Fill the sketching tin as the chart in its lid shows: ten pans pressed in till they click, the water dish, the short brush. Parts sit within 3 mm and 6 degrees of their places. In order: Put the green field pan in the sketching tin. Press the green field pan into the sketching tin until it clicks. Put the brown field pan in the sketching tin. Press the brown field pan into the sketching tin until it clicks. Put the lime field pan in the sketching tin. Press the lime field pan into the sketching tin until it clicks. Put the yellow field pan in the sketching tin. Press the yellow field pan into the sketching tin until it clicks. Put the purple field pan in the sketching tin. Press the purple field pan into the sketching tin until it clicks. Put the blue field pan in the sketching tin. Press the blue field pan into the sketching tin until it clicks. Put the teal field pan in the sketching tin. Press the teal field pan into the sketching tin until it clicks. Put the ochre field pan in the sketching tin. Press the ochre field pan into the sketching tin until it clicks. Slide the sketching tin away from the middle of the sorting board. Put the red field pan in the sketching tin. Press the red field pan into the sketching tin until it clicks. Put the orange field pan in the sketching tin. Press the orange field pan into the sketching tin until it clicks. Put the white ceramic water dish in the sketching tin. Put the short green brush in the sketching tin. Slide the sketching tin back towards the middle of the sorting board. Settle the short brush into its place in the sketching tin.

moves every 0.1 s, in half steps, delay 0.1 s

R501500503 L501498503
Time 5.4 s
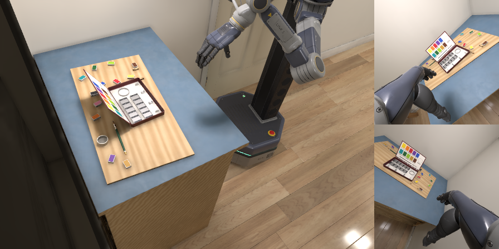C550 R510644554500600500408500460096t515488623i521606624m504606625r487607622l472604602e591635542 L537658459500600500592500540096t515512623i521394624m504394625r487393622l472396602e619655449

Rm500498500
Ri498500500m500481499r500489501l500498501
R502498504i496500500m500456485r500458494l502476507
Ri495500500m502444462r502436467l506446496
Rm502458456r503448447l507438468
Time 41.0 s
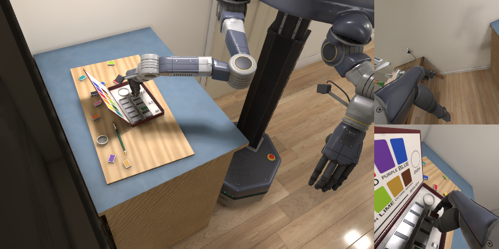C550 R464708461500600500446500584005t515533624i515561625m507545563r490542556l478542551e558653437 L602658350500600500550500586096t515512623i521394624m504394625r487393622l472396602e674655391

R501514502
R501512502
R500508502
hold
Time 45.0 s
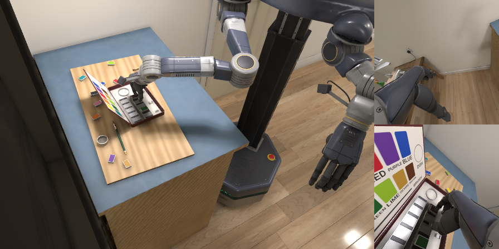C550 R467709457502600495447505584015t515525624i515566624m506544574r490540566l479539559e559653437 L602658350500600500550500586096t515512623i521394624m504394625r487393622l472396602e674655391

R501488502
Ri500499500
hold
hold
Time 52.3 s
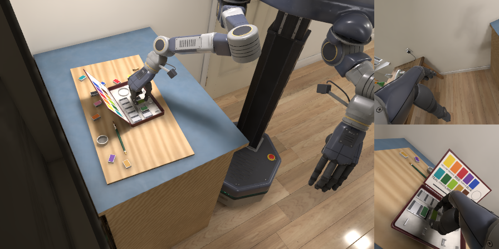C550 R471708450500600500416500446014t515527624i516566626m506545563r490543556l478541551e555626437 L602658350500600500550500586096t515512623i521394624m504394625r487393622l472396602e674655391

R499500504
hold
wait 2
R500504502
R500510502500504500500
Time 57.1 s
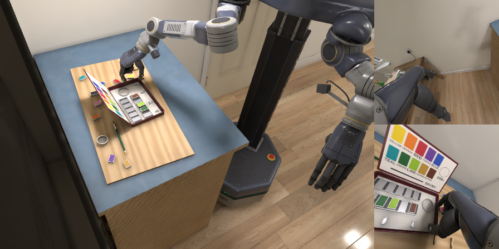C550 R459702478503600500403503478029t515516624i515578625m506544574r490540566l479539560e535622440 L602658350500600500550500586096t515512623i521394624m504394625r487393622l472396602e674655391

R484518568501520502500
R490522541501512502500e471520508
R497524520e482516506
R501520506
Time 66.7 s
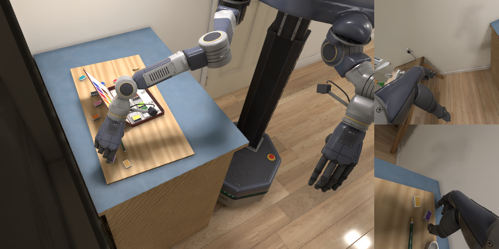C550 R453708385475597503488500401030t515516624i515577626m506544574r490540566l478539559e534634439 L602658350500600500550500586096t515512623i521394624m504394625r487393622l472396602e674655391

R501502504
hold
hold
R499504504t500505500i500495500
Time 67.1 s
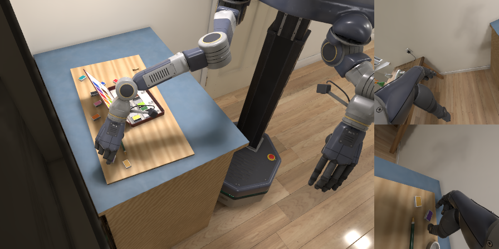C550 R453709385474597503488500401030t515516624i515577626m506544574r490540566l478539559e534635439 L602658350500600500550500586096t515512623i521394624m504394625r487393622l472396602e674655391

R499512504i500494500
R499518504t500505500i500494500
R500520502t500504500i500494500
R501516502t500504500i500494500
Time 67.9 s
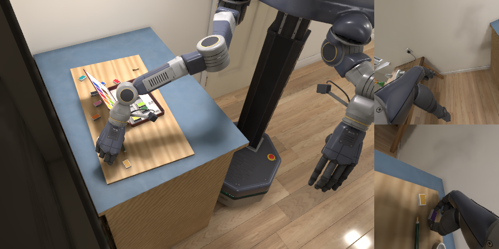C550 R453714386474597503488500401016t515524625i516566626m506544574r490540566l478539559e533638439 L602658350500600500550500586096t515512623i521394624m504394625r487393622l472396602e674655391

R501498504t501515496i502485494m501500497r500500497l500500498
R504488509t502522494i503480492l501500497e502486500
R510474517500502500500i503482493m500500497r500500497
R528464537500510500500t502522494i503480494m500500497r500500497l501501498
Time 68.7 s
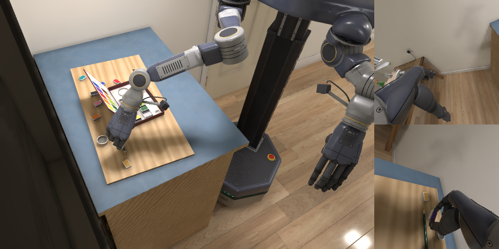C550 R462705397475597506475499403014t515525624i515564626m507544569r490540561l479540555e548627437 L602658350500600500550500586096t515512623i521394624m504394625r487393622l472396602e674655391

R547470589500538500500e577462514
R525472594500538498500m500500497r500501498l500501498e555474513
R499474598502538499500e536502504
R475476599502538499500m500501497r499501498l500501498
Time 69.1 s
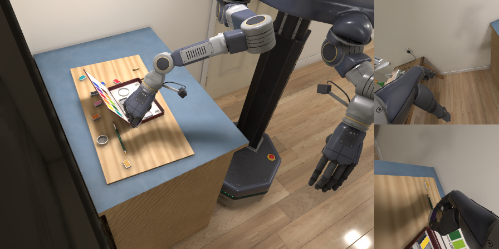C550 R472698416478597512449499414014t515525624i517564626m507544566r490541558l479540553e564618440 L602658350500600500550500586096t515512623i521394624m504394625r487393622l472396602e674655391

R457480597502538500500
R447492592500538500500
R449510587500536500500e457510492
R459536568500530500500e453526491
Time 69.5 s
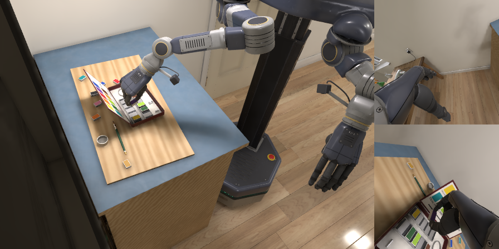C550 R464694437482597519426500432015t515525624i517564626m507545563r490542556l478541551e562620439 L602658350500600500550500586096t515512623i521394624m504394625r487393622l472396602e674655391

R471556546500520500500e463536489
R484552525502510500500
R495538511t504522494r500501500l500501500
R499524506
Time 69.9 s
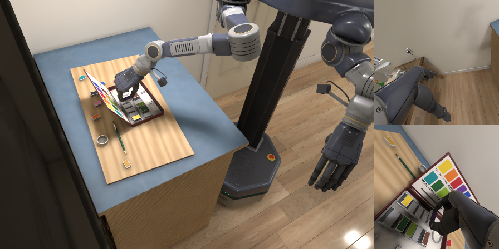C550 R457705448486597522416500445015t514525624i517564626m507545563r490542556l478541551e554627437 L602658350500600500550500586096t515512623i521394624m504394625r487393622l472396602e674655391

R499514504
R501506502
hold
hold
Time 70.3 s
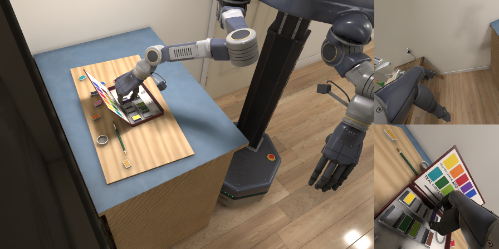C550 R457708448486596522416500445015t516525625i517564626m507545563r490543556l478542551e554629437 L602658350500600500550500586096t515512623i521394624m504394625r487393622l472396602e674655391

R500500502
hold
R496506501498502500500
R494510501498504500500
R496512501500504500500
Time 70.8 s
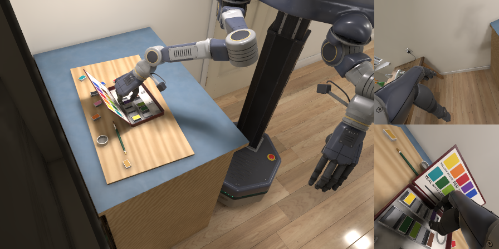C550 R457709448486597522416500446015t516525625i517564626m507545563r490543556l478542551e554630437 L602658350500600500550500586096t515512623i521394624m504394625r487393622l472396602e674655391

R499514504
R501512504
R500508502
hold
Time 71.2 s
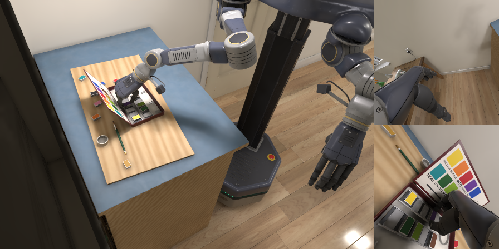C550 R457711448486597522415500447015t516525625i517564626m507545563r490543556l478542551e553632436 L602658350500600500550500586096t515512623i521394624m504394625r487393622l472396602e674655391

R500504502
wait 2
Rt503516496i501485495
R500500502t501506499i500495499
R500496502t500499500i500501500
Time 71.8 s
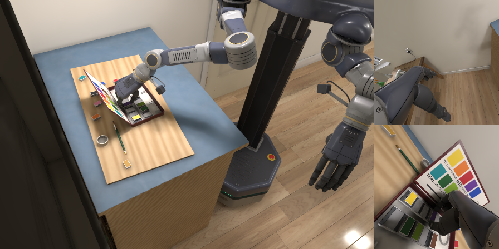C550 R457711448486597522415500447015t516524625i517564626m507545563r490543556l478542551e553632436 L602658350500600500550500586096t515512623i521394624m504394625r487393622l472396602e674655391

R500492502t500498500i501502500
R499484504t500497500i501503500e498482501
R501476504498500500500t500496500i500504500
R506482510494500492500t500495500i499508500m500499505r500500503l501498502
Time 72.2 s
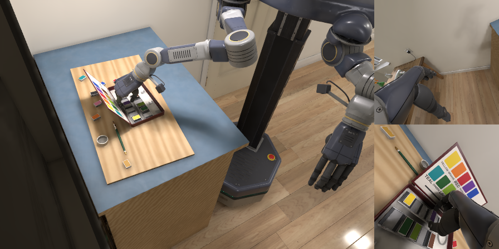C550 R457709448486597522415500447019t516522625i517567626m507545563r490543556l478542551e553630436 L602658350500600500550500586096t515512623i521394624m504394625r487393622l472396602e674655391

R511492515487500487500t499499500i498506500m500499506r500499504l500499503
R512496517483502484500i498503499m500500507r500498507l501498506
R515498516484502482500m500500506r500499504l500499503
R515500516484500482500t500502500m500500505r500501503l501498503
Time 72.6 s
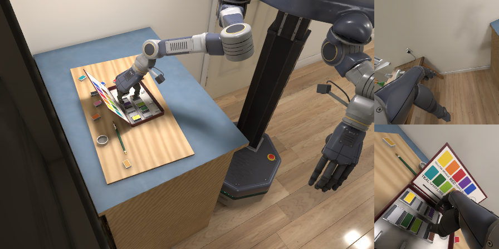C550 R459707450496599513415503448024t515519625i515573626m507544569r490541562l478540555e549625437 L602658350500600500550500586096t515512623i521394624m504394625r487393622l472396602e674655391

R512504517483500484500r500500502l501499503e456480510
R507508512490500489500m500500502
R503510505r500500502
R502514500r500500502
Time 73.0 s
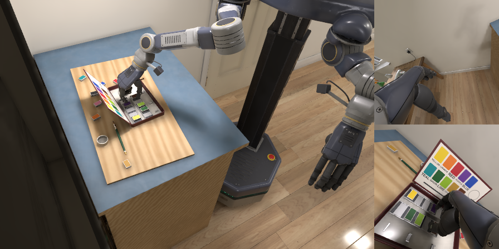C550 R462708452506600504415507447023t515521625i515573625m507544574r490541564l479538559e542622439 L602658351500600500550500586096t515512623i521394624m504394625r487393622l472396602e674655391

R501518502r500499501
R501526502r500499501
R503528503i500501501
R505520505
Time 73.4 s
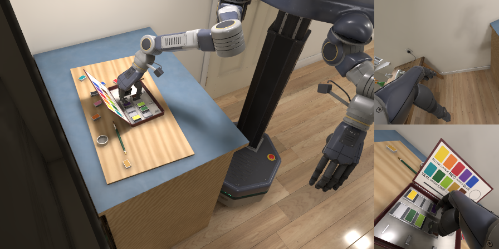C550 R461709452504600502415505447021t515521625i515570624m507544574r490540566l479539559e541624439 L602658351500600500550500586096t515512623i521394624m504394625r487393622l472396602e674655391

R505508505i500504502
R503498505i500504502
R503488503i500504501
R501488502e499486504
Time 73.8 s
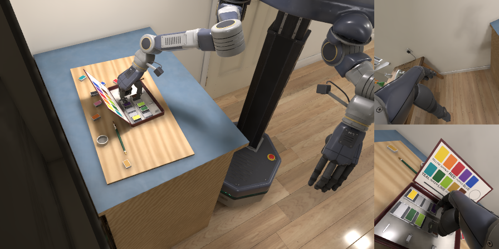C550 R462709452505600503415506447022t515521625i515573626m507544574r490540566l479539559e542623439 L602659350500600500550500586096t515512623i521394624m504394625r487393622l472396602e674655391

Ri500500499
Ri500498500
Ri500498500
R499496504t500496500i500503500
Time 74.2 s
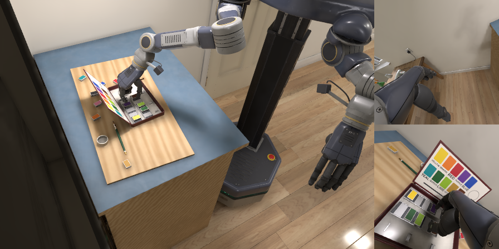C550 R462707452506600504415507447023t515521625i515573626m507544574r490540566l479539559e542621439 L602658350500600500550500586096t515512623i521394624m504394625r487393622l472396602e674655391

R494486517t500495500i500504500
R486476532500496500500
R475470552498486501500i500502500
R466470568497478503500e425490523
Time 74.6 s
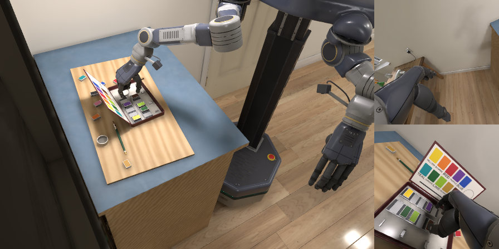C550 R460704457506600504417507445029t515517625i515577626m507544574r490540566l479539559e540620440 L602658350500600500550500586096t515512623i521394624m504394625r487393622l472396602e674655391

R453476577497472503500e403494535
R443484577497468503500e393506545
R436498573495468503500e388518556
R431512566495468503500e393528563
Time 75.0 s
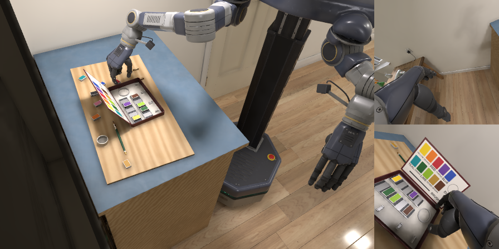C550 R448699473502600503431503428030t515516625i515578626m507544574r490540566l479539559e520619447 L602658350500600500550500586096t515512623i521394624m504394625r487393622l472396602e674655391

R426522552496470501500e404538566
R424528535498472501500e418540567
R436526510497482503500
R452520485
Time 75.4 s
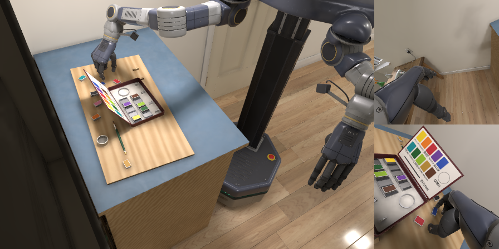C550 R432705482501600501448501414030t515516625i515578626m507544574r490540566l479539559e499626461 L602658351500600500550500586096t515512623i521394624m504394625r487393622l472396602e674655391

R471512475500498502500
R487510478
R495508488
R499506496
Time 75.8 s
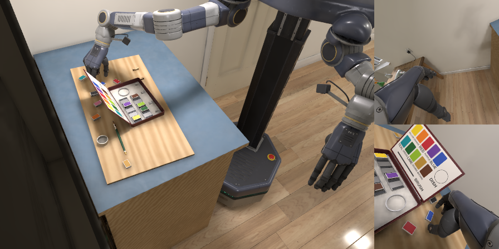C550 R426708478500600500450500413030t515516625i515578626m507544574r490540566l479539559e495631464 L602658350500600500550500586096t515512623i521394624m504394625r487393622l472396602e674655391

R500504500
hold
R502498500
hold
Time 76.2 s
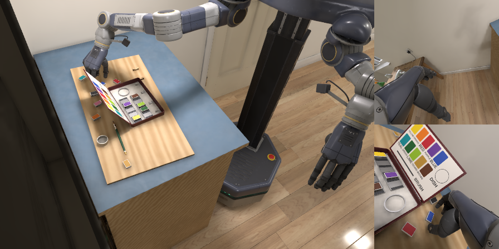C550 R426709477500600500450500413030t515516625i515578626m507544574r490540566l479539559e495632464 L602658351500600500550500586096t515512623i521394624m504394625r487393622l472396602e674655391

hold
hold
R502498500
hold
hold
R502498500
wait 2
R501504502t500506500i500494500
R501512502500502500500
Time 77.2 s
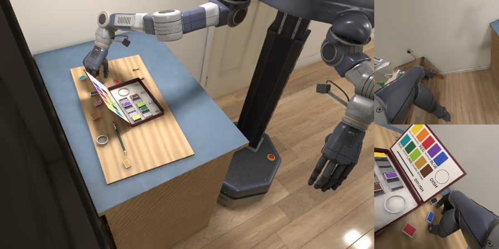C550 R426708477500600500450500413030t515516625i515578626m507544574r490540566l479539559e496632464 L602658351500600500550500586096t515512623i521394624m504394625r487393622l472396602e674655391

R501518502t500506500i500494500
R502520500t500505500i500494500
R502518500t500505500i500494500
R502512500t500505500i500494500e497500503
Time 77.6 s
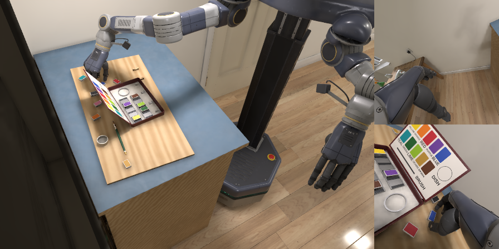C550 R426712477500600500449500414020t515523625i515571626m507544574r490540566l479539559e495634464 L602658351500600500550500586096t515512623i521394624m504394625r487393622l472396602e674655391

Rt500505500i500494500e497496503
Rt500505499i500494499
Rt501512496i502487496m500500498r500500498l500501498
R501498502t502520494i503480493m500500497r500500497l500500497
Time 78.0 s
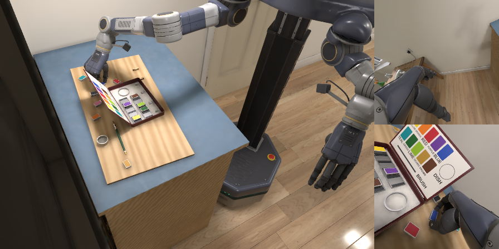C550 R426714477500600500449500414015t515525625i515567626m507544574r490540566l479539559e495634464 L602658351500600500550500586096t515512623i521394624m504394625r487393622l472396602e674655391

R501486502t502521494i503480493m500500497l501500497
R505472505t502522493i503480493m500500497r500500497l501501497
R521462515500506500500m500500497r500500497l501501498
R540458524500514500500m500500497l500500498
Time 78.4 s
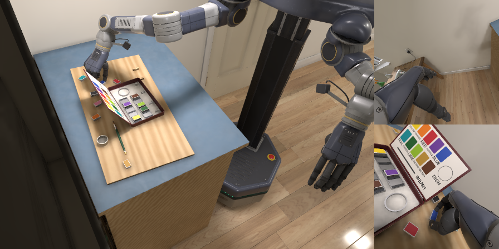C550 R426711478500600500449500414014t515526624i515565625m507544571r490540563l479539556e495632464 L602658351500600500550500586096t515512623i521394624m504394625r487393622l472396602e674655391

R557464509500520500500t501521494m500500497r500500497l500500498
R569474485500526500500e561462449
R571486459500530500500m500500497r500501497l500501498e580464441
R568494440500532498500e595472438
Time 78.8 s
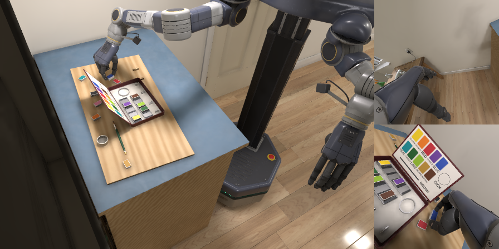C550 R438704479499600500437500422013t515526624i515565625m507544567r490540559l479540553e505625456 L602658351500600500550500586096t515512623i521394624m504394625r487393622l472396602e674655391

R560500430500532498500t502521494m500500497r500501498e602480444
R548504425500530500500e602490452
R534508434500524500500m500501498r500501499l500501499e580498467
R521512447500514500500e552502481
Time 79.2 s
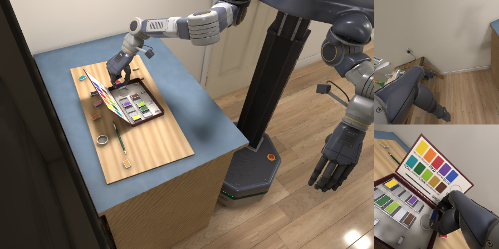C550 R451704464500600500420500440014t515526624i515565625m507544564r490541557l479540552e526620444 L602658350500600500550500586096t515512623i521394624m504394625r487393622l472396602e674655391

R508514465500506500500e529502490
R503514478r499501499e514506495
R503510488e505508497
R501508496
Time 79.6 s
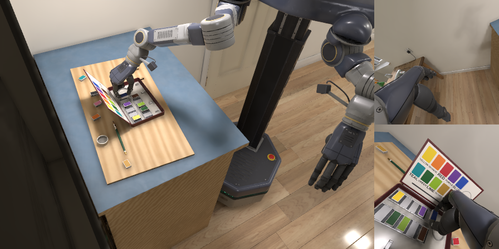C550 R453706455500600500416500446014t515526624i515565625m507545563r490542556l478541551e534621441 L602658350500600500550500586096t515512623i521394624m504394625r487393622l472396602e674655391

hold
hold
hold
hold
hold
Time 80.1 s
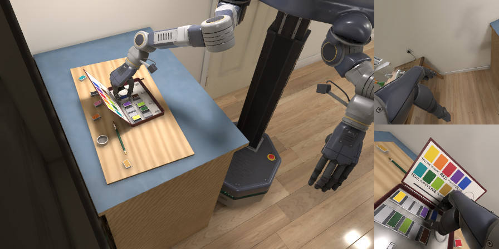C550 R454708454500600500416500445014t515526624i515565625m507545563r490543556l478541551e534622441 L602658350500600500550500586096t515512623i521394624m504394625r487393622l472396602e674655391

R499500504
hold
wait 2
R500504502500502500500
R500510502
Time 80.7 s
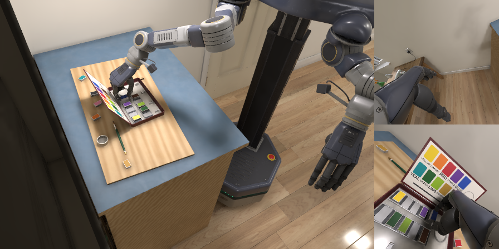C550 R453708454500600500416500445014t515526624i515565625m507545563r490543556l478541551e534622441 L602658350500600500550500586096t515512623i521394624m504394625r487393622l472396602e674655391

R500514502
R500514502
R501512502
R501508502
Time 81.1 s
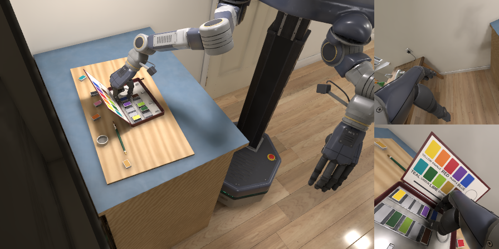C550 R453711454500600500416500446014t515526624i515565625m507545563r490543556l478541551e533624440 L602658350500600500550500586096t515512623i521394624m504394625r487393622l472396602e674655391

R500504502
R500504502
hold
hold
R499502504t501511497i502490497
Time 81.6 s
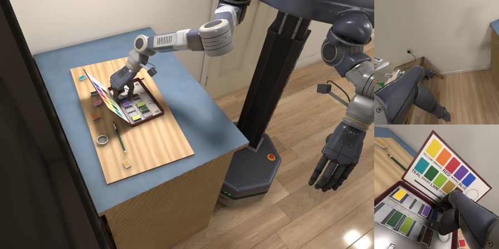C550 R453711454500600500416500446014t515526624i515565625m507545563r490543556l478541551e533625440 L602658350500600500550500586096t515512623i521394624m504394625r487393622l472396602e674655391

R499498504t500501500i500500501
R500496502t500498500i500501500
R500492502t500497500i500502500
R501482502t500497500i500503499
R503476505t500496500i500506500m500499503r500499502l500499501
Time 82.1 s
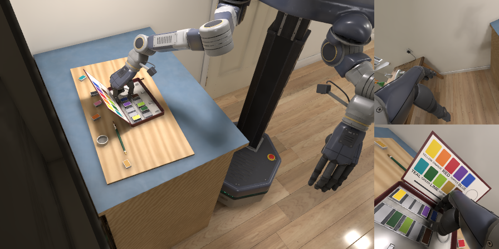C550 R453711454500600500416500446018t515523624i515567626m507545563r490543556l478541551e533624440 L602658350500600500550500586096t515512623i521394624m504394625r487393622l472396602e674655391

R510482509501500496500t500498500i500505500m500499507r501497503l501497503e501480504
R517492514504500493500m499498507r500498506l501498505e501480504
R520498519506500491500m499499507r500499504
R520502519506500493500m499500505r500500503
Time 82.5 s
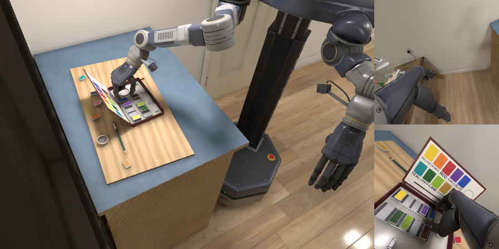C550 R455707456502600501416503446023t515521624i515573626m507544569r490540559l479539554e534620441 L602658350500600500550500586096t515512623i521394624m504394625r487393622l472396602e674655391

R512506511m500500502r500500502l500501503
R503510503500500498500m500501502r500500502
R501516502r500500502l500500503
R501518502r500500502
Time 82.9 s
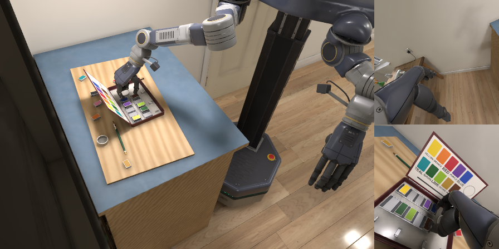C550 R458708458506600504416507446023t515521624i515573626m506543573r490540563l479540558e535621441 L602658350500600500550500586096t515512623i521394624m504394625r487393622l472396602e674655391

R503526505m500500501r500500502
R503528503
R503520505r500500501
R505510505e498494501
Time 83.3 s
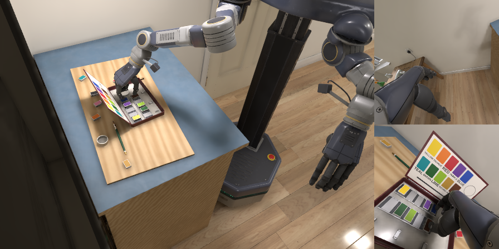C550 R458709458504600502416504447022t515521624i515571624m506543574r490540565l479539559e534622440 L603658351500600500550500586096t515512623i521394624m504394625r487393622l472396602e674655391

R503498505i500503501
R503488505
R501486502i500502501
Ri500499500
